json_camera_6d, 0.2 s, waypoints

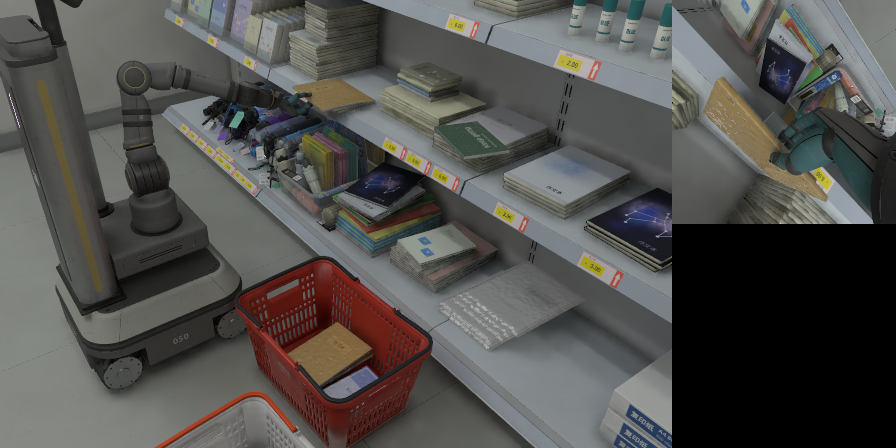R -82 -393 1907, 78 -53 32, 21 72 66, 8, tips 13 32 104, 18 52 105, 4 52 106. Base. Camera 1378, 0 -83 -56
{"arm": {"position": [-0.082, -0.393, 1.907], "rotation": [0.582, 0.450, -0.677, 0.213, 0.720, 0.661], "gripper": 0.008, "thumb": [0.013, 0.032, 0.104], "index": [0.018, 0.052, 0.105], "middle": [0.004, 0.052, 0.106]}, "base": [0.000, 0.000, 0.000]}

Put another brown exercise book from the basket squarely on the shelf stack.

{"arm": {"position": [-0.082, -0.393, 1.907], "rotation": [0.584, 0.449, -0.676, 0.216, 0.717, 0.663], "gripper": 0.011, "thumb": [0.013, 0.030, 0.104], "index": [0.018, 0.054, 0.105], "middle": [0.004, 0.054, 0.106]}, "base": [0.000, 0.000, 0.000]}
